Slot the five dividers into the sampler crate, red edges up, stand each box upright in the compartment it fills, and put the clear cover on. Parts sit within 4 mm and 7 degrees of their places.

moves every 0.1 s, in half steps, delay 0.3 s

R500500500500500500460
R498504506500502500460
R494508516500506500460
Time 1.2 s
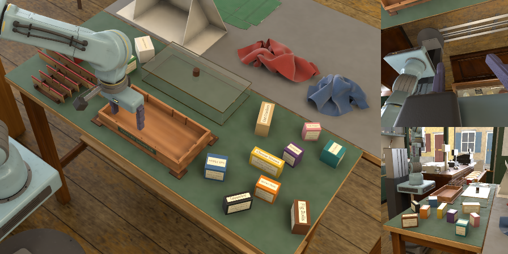C550 R462727445500600500580500440072e382658446

R488516538500514500460
R482526559500522500468
R475538577500530500500
R471542587500534500500
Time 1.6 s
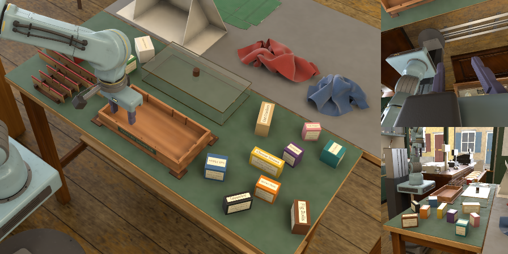C550 R460730451500600500575500434027e381657446

R469544593500536500500
R470544594500536500500
R467546594500536500500
R466546593500536500500
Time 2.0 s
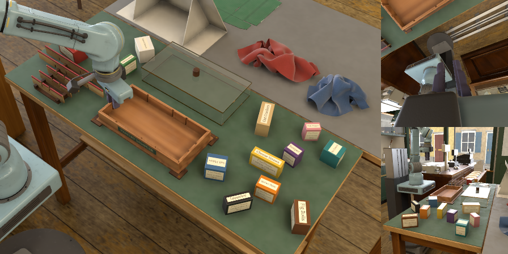C550 R454739470500600500556500417016e380657448

R461546589500538500500
R455546586500538500500
R450546584501538501500
R445546577503538500500
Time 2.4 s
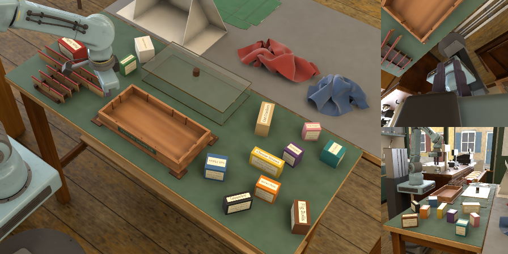C550 R447748488500600499534499406016e384658453

R438546573501538499500
R430546569500538500500
R427546564500538500500
R423546560500538500500
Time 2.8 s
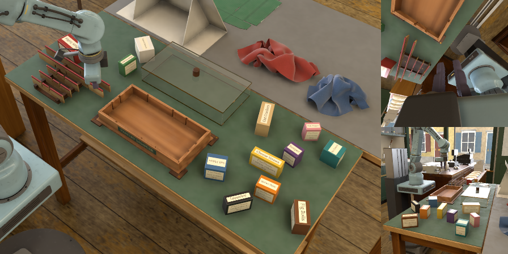C550 R435758505500600500507500400016e386659459

R418546556501538501500
R418544553501538501500
R414546552500538500500
R415544550500536500500
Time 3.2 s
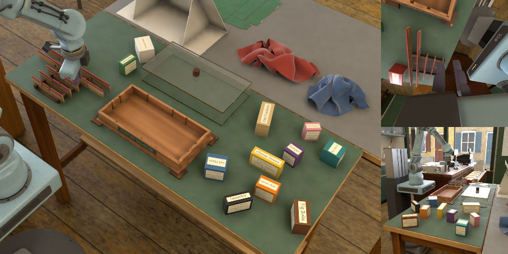C550 R416770519500600500475500403016e387661467

R421544547501534501500
R425546545501534501500
R440548538500528500500
R455548530500520500500
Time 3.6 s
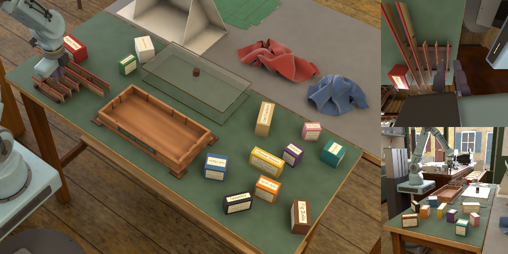C550 R397780530500600500450500413016e385664479

R474542517500512500500
R489532506
R497520500
R500508500
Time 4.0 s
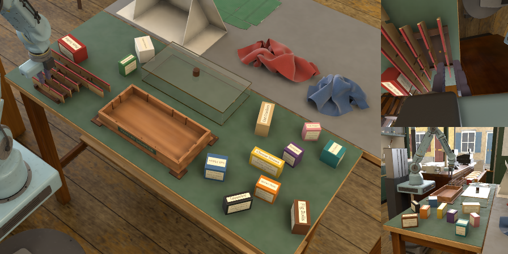C550 R389789535500600499439500421016e382669491

hold
hold
hold
R500510503
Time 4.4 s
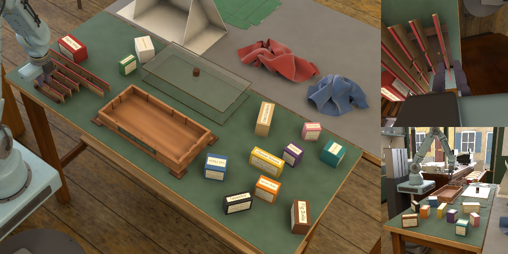C550 R389791535500600499439500421016e382670494

R502522504503502500500
R500532503
R499532499500500500500
R499528499
R499520499
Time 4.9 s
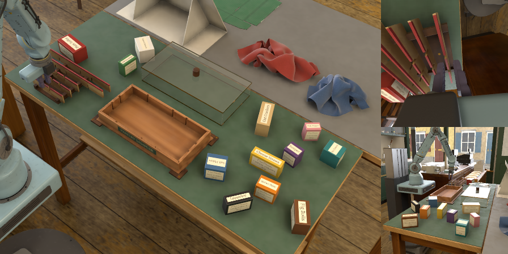C550 R389794536500600500438501421016e382672497

R499510499
hold
hold
R500500500500500500484
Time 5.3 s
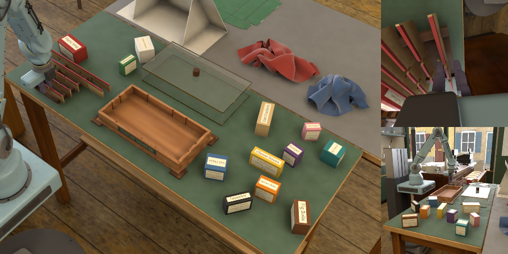C550 R388800536500600500439500421016e383674501

hold
hold
hold
hold
hold
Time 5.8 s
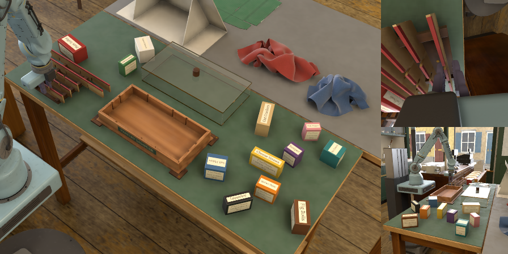C550 R389800536500600500439500421003e383674501

hold
hold
R500494500
R500482500e504482498
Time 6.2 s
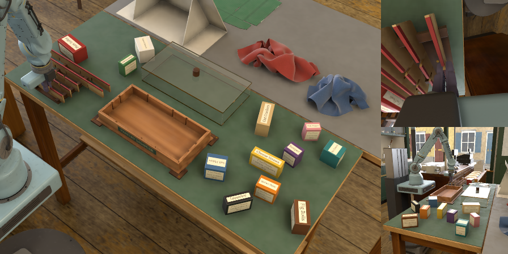C550 R388800536500600500439500421003e383674501

R500466500e506466500
R501454501e501456499
R500450500e498454493
R500452500e498454493
R500462500e500462503
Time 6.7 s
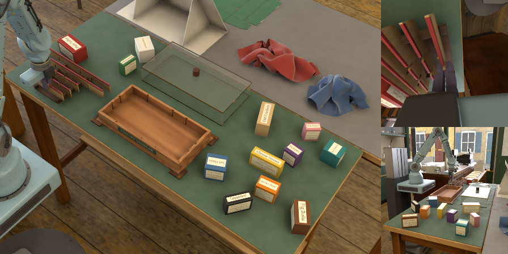C550 R389794536500600500439500421003e383668500

R500480500e502472513
hold
R500500500
hold
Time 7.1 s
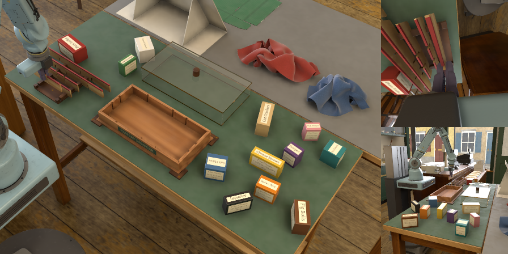C550 R389785536500600500439500421003e383660500

hold
hold
R507500498500496500500
R517500493500490500500
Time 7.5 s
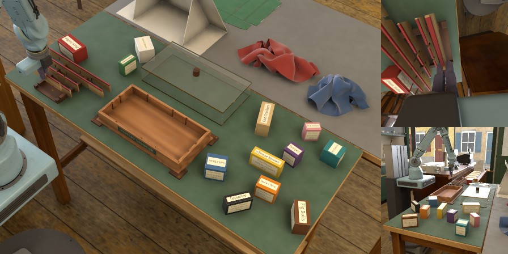C550 R389785536500600500439500421003e383659501

R532500488500480500500
R545498486500472500500
R553498483500468500500
R557500481500466500500
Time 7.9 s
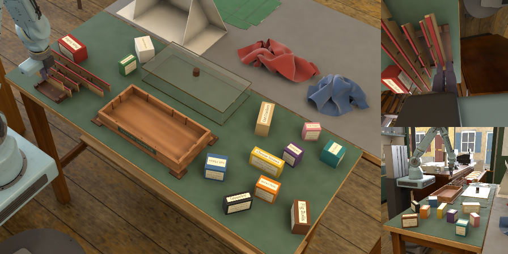C550 R392785534500600500445500416003e386659500

R558500480500466500500
R558498480500466500500
R558498480500464500500
R558500482500464500500
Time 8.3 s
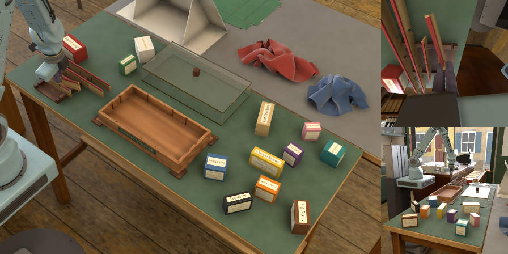C550 R404785530500600500468500405003e396659496

R558500482499464499500
R558498480499464499500
R557500481500466500500
R560500481501466499500
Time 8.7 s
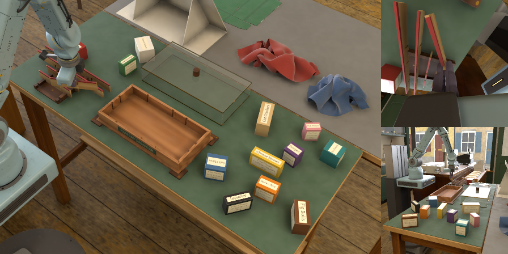C550 R417784526500600500495500400003e406660491

R560500481501464499500
R555498480500464500500e548508465
R558498480500464500500
R560500481500464500500
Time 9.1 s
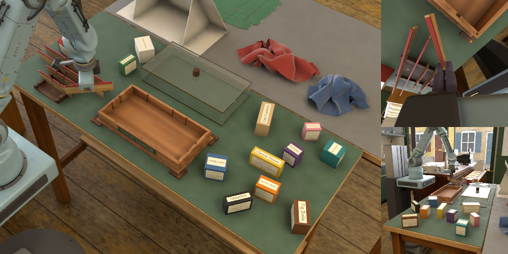C550 R430784522500600500522500402003e416661485

R557500481500466500500
R557498481499466499500
R558500480499466499500
R558500480500464500500
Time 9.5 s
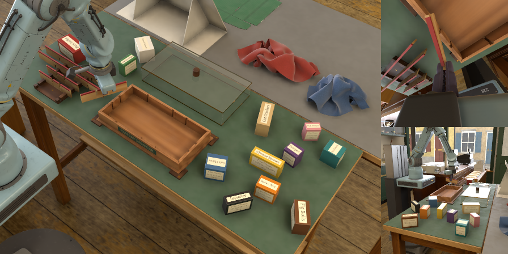C550 R443784518500600500548501412003e425664477

R557502481500466500500
R551504484500468500500
R542510486500474500500
R531514490501482499500
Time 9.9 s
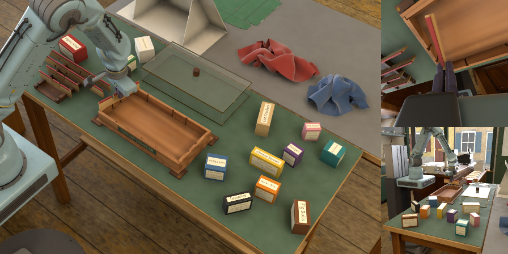C550 R455784513500600500569500427003e433667471

R518516495501490499500
R504516498500496500500
R500512500
R500504500
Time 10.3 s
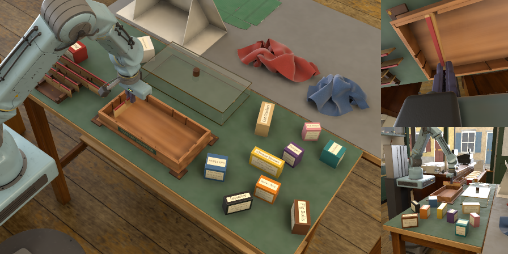C550 R462787511500600500579500439003e438670468

hold
hold
hold
R500502500
R499504499
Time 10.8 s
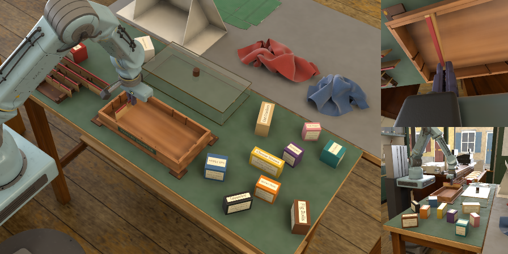C550 R462788511500600500579500439003e439671468

R499508499
R500510500
R500514500
R500516500
R500518500
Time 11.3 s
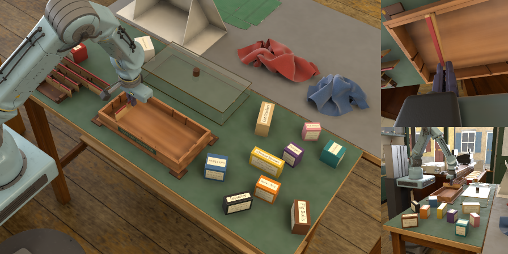C550 R462790511500600500579500439003e439672469

R500522500
R500526500e513518509
R500526500e513518509
R500522500e510516509
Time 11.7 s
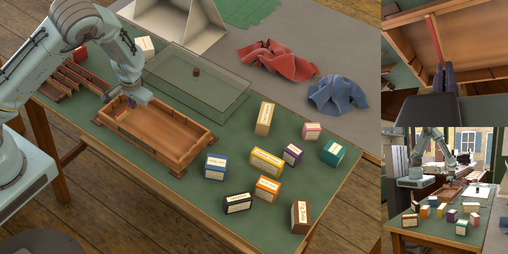C550 R462795511500600500579500439003e441674471

R500518500
R500512500
hold
hold
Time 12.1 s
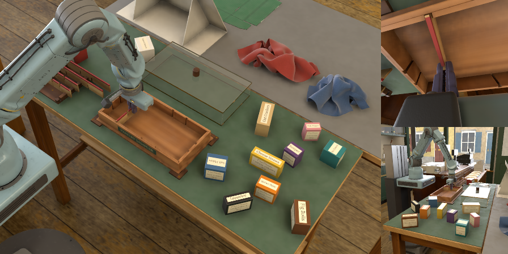C550 R462799511500600500579500439003e443678473

hold
hold
R500500500500500500510
R500500500500500500507
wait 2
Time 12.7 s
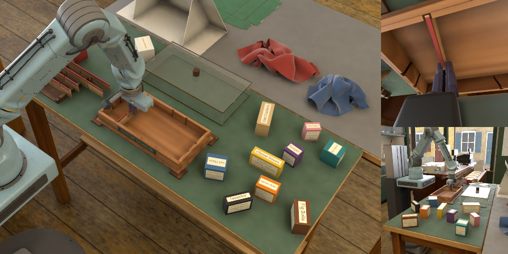C550 R462799511500600500579500439010e443678473

hold
hold
R499486501
R497468503
R495448503500502500500
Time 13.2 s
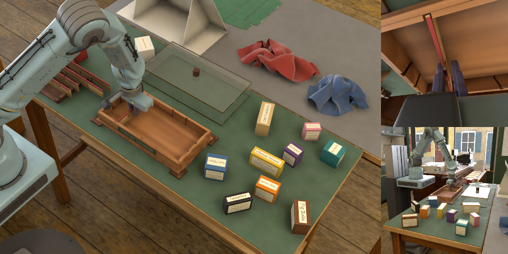C550 R462799511500600500579500439013e443678473

R490440505500506500500
R475446516500516500500
R462462525500528500500
R454480531500534500500
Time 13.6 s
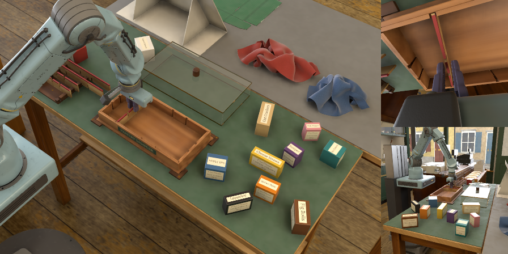C550 R461791512500600500578500438013e439672470

R452492530500536500503
R451498528499536501500
R449498533500536500500
R448500531500536500500
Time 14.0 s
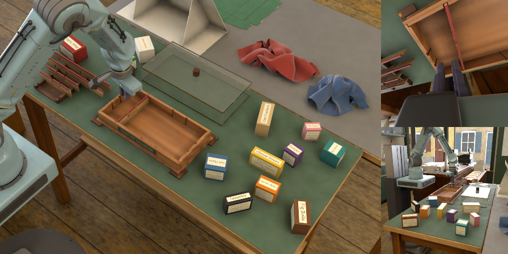C550 R452784518500600500561500421014e430667475

R449500530500536500500
R451500531501536501500
R451500531501536501500e472496529
R451500531500536500500e471498530
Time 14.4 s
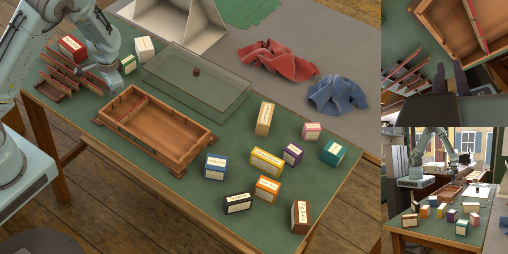C550 R442784524500600500540500408016e423665483

R451500531500534500500
R449500530500534500500
R449500530500536500500
R451500531500536500500
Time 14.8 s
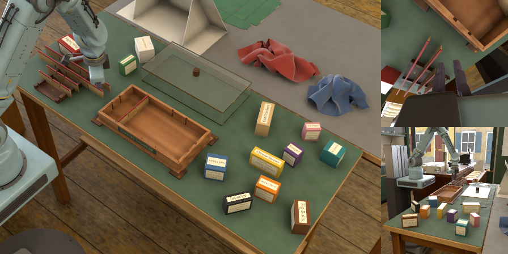C550 R430784531500600500511500401016e416664489

R451500531500536500500
R452500530500536500500
R451500531500536500500
R449502533500536500500
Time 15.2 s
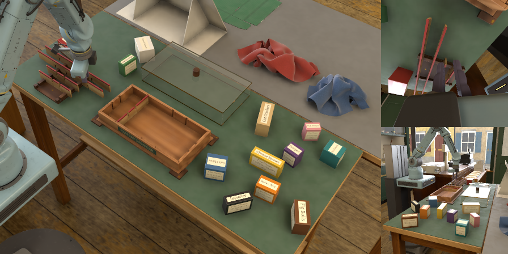C550 R420784537500600500486500401016e407663496

R449504530501534501500
R451508528501534501500
R456512525500532500500
R464518522500526500500
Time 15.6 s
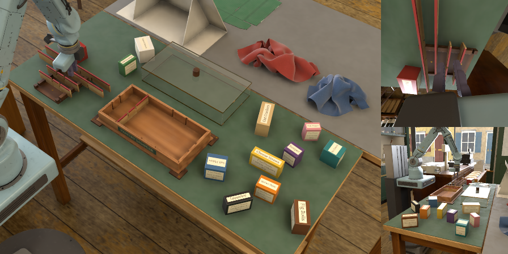C550 R409784544501600500460500408016e398664502

R474524517500518500500
R488526508
R496522502500502500500
R500512500
